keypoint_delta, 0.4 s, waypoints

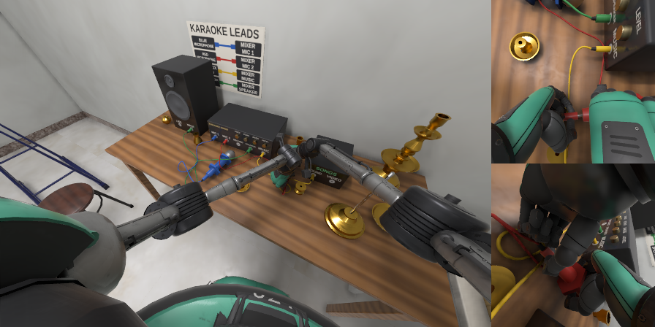R 198 576 507, 28 91 30, -90 14 40, 13, tips 15 26 107, 18 65 109, 6 45 63, -10 43 56, -22 42 50. L 175 573 435, 64 71 30, 75 -66 -4, 0, tips 11 -36 105, 19 -57 108, 7 -45 63, -10 -43 56, -22 -42 51. Base. Head 14 45. Camera 595, -1 74 67, 100 1 0

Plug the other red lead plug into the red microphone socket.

R499500499488501507513497496t503515493i502482490m500500500r500500500l501499501 L504499511500500500500500500t509480487i504521485m500500501r500500500l500500500 B500500500
